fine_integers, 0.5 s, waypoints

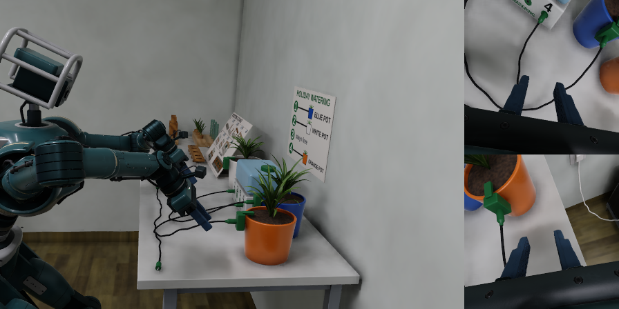R 510 -255 139, 67 4 -74, -10 -98 -14, 37. L 504 91 150, 62 1 -79, 28 -94 21, 38. Base. Camera 318 -1343 584, 22 95 -23, 98 -20 8
51035,-25460,13910,-28348,2250,-10848,3745,50427,9059,15029,28231,5223,9799,3800,0,0,0

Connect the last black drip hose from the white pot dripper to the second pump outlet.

44692,-21811,12334,-29880,10370,-11558,3745,45123,22902,11566,28938,11392,10466,3800,2,-3,0
